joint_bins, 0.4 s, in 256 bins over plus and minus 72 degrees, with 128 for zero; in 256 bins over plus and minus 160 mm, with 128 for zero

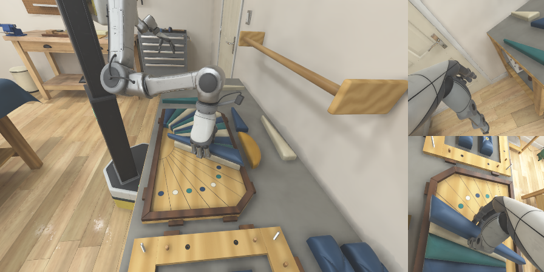R joints -23 21 51 104 21 -106 102, 107 -695 904, 40 22 -89, -78 -43 -46, 28, tips 15 28 134, 25 72 135, 6 72 135, -11 72 131. L joints 30 88 -79 118 9 -18 70, 481 398 974, 0 0 -100, -91 42 0, 104, tips 9 10 133, 25 -112 135, 6 -113 135, -11 -113 131. Torso joints 911. Base. Camera -188 -1036 1296, 49 63 -61, 81 -58 5

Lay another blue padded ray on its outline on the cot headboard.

130 131 132 121 128 128 132 32 128 128 128 128 128 128 128 128 128 128 128 128 128 128 128 128 128 128 128 255 128 128 128 128 128 128 128 128 128 128 128 128 128 128 128 128
